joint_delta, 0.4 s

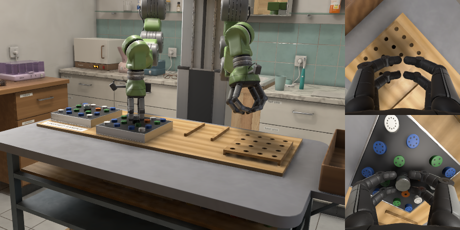R joints -24 19 44 42 131 132 -61, 560 20 55, 0 0 -100, -80 -60 1, 21, tips 19 -18 131, 18 18 131, -18 19 131, -18 -19 131. L joints 22 -6 57 72 125 129 -116, 531 420 127, 27 27 -93, 72 -70 0, 2, tips 18 9 130, 18 -9 130, -18 -10 131, -18 9 131. Torso joints 703. Base. Camera 1613 719 390, -86 -45 -24, -47 88 3

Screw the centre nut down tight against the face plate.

R500483565429529457024494t500503500i500496500m500496500r500504500 Lt500500500i500500500m500500500r500500500 B500500500
